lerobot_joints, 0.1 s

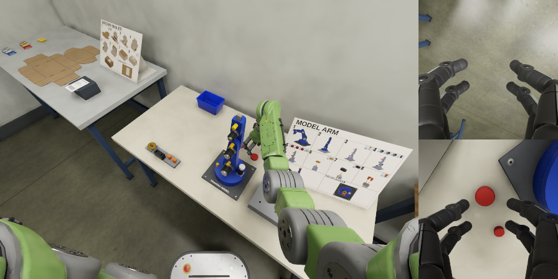R joints 4 32 12 56 136 126 21, 614 -233 71, -2 1 -100, -36 93 2, 51, tips 18 -34 147, 18 34 146, -18 34 146, -18 -34 146. L joints 76 -15 87 42 117 151 42, 186 604 202, 0 -1 -100, -100 0 0, 58, tips 18 37 146, 18 -37 147, -18 -37 147, -18 37 147. Torso joints 660. Base. Head 0 52. Camera 109 1 800, 61 0 -79, -1 -100 0
{"right_j1.pos": 4.1, "right_j2.pos": 32.1, "right_j3.pos": 11.8, "right_j4.pos": 55.8, "right_j5.pos": 136.2, "right_j6.pos": 125.7, "right_j7.pos": 20.5, "right_grip.pos": 41, "right_thumb_x.pos": 18.3, "right_thumb_y.pos": -33.7, "right_thumb_z.pos": 146.7, "right_index_x.pos": 18.4, "right_index_y.pos": 33.8, "right_index_z.pos": 146.4, "right_middle_x.pos": -18.4, "right_middle_y.pos": 33.7, "right_middle_z.pos": 146.3, "right_ring_x.pos": -18.4, "right_ring_y.pos": -33.9, "right_ring_z.pos": 146.4, "left_j1.pos": 75.6, "left_j2.pos": -15.5, "left_j3.pos": 86.8, "left_j4.pos": 42.4, "left_j5.pos": 117.0, "left_j6.pos": 151.3, "left_j7.pos": 41.5, "left_grip.pos": 46, "left_thumb_x.pos": 18.4, "left_thumb_y.pos": 37.2, "left_thumb_z.pos": 146.3, "left_index_x.pos": 18.4, "left_index_y.pos": -36.7, "left_index_z.pos": 146.6, "left_middle_x.pos": -18.4, "left_middle_y.pos": -36.7, "left_middle_z.pos": 146.6, "left_ring_x.pos": -18.4, "left_ring_y.pos": 36.8, "left_ring_z.pos": 146.6, "t1.pos": 660.4, "forward.pos": 0.0, "left.pos": 0.0, "turn_left.pos": 0.0, "pan.pos": -0.4, "tilt.pos": 52.1}

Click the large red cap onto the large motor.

{"right_j1.pos": 4.0, "right_j2.pos": 33.4, "right_j3.pos": 10.5, "right_j4.pos": 55.1, "right_j5.pos": 137.8, "right_j6.pos": 123.0, "right_j7.pos": 23.8, "right_grip.pos": 41, "right_thumb_x.pos": 18.3, "right_thumb_y.pos": -33.8, "right_thumb_z.pos": 146.7, "right_index_x.pos": 18.4, "right_index_y.pos": 33.6, "right_index_z.pos": 146.5, "right_middle_x.pos": -18.4, "right_middle_y.pos": 33.1, "right_middle_z.pos": 146.3, "right_ring_x.pos": -18.4, "right_ring_y.pos": -33.6, "right_ring_z.pos": 146.5, "left_j1.pos": 75.7, "left_j2.pos": -15.5, "left_j3.pos": 86.8, "left_j4.pos": 42.4, "left_j5.pos": 117.0, "left_j6.pos": 151.4, "left_j7.pos": 41.5, "left_grip.pos": 46, "left_thumb_x.pos": 18.4, "left_thumb_y.pos": 37.3, "left_thumb_z.pos": 146.4, "left_index_x.pos": 18.4, "left_index_y.pos": -36.9, "left_index_z.pos": 146.7, "left_middle_x.pos": -18.4, "left_middle_y.pos": -36.9, "left_middle_z.pos": 146.7, "left_ring_x.pos": -18.4, "left_ring_y.pos": 37.1, "left_ring_z.pos": 146.7, "t1.pos": 660.4, "forward.pos": -0.1, "left.pos": -0.1, "turn_left.pos": 0.0, "pan.pos": -0.3, "tilt.pos": 52.1}
